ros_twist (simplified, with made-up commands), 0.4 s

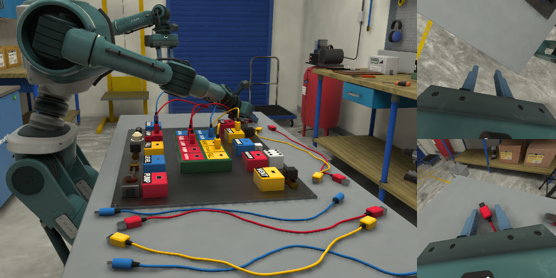R 635 170 16, 65 54 -53, 63 -78 -2, 36. L 329 398 201, 7 -22 -97, -95 -31 1, 36. Base. Camera 274 -1201 336, 14 95 -27, 99 -14 0

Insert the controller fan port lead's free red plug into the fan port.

right_twist: {linear: {x: 0.002, y: 0.000, z: -0.001}, angular: {x: 0.00, y: 0.00, z: -0.02}}
right_gripper: {position: 0.000}
left_twist: {linear: {x: 0.000, y: 0.000, z: 0.000}, angular: {x: 0.00, y: 0.00, z: 0.00}}
left_gripper: {position: 0.036}
cmd_vel: {linear: {x: 0.000, y: 0.000}, angular: {z: 0.000}}
